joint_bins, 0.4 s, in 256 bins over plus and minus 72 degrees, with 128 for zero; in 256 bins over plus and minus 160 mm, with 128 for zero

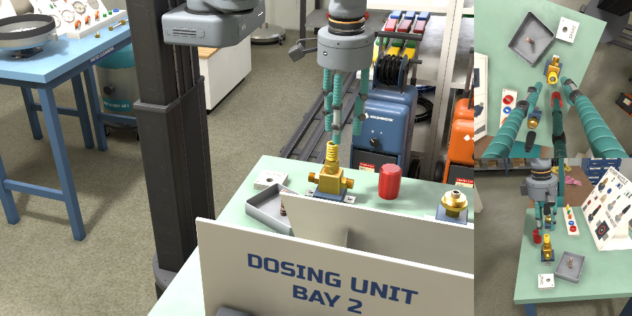R joints 41 0 43 83 -17 63 -117, 503 -388 160, 0 0 -100, -85 52 0, 48. Torso joints 853. Camera 694 -1343 654, -35 80 -50, 93 37 -5

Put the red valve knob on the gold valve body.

120 125 145 103 125 138 136 124 128
